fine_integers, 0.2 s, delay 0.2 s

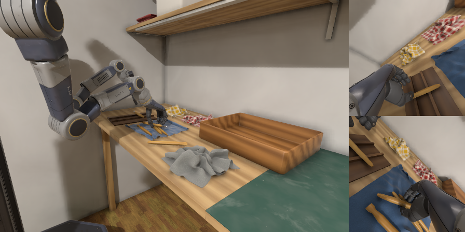R 514 9 782, 2 -2 -100, 99 17 1, 22, tips 15 29 124, 21 66 125, 4 65 125, -13 65 121, -27 67 109. L 538 236 854, 0 0 -100, -100 -7 0, 24, tips 15 -27 124, 21 -67 126, 4 -66 125, -13 -67 122, -28 -69 109. Base. Camera 74 -766 1070, 56 78 -27, 81 -58 1
51355,898,78245,20117,23828,-42,2163,1526,2921,12406,2094,6631,12504,401,6536,12527,-1258,6506,12148,-2729,6715,10910,53799,23582,85359,22972,-21390,23,2404,1514,-2736,12442,2082,-6656,12558,380,-6623,12508,-1253,-6687,12167,-2772,-6908,10934,0,0,0

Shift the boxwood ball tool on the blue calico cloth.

50880,1186,78556,17466,25683,-366,1794,1526,3079,12404,2094,6416,12506,402,6403,12526,-1260,6489,12150,-2728,6689,10908,53802,23590,85355,22971,-21390,28,2403,1511,-2720,12466,2085,-6683,12532,372,-6612,12507,-1262,-6689,12149,-2768,-6912,10932,5,-19,1
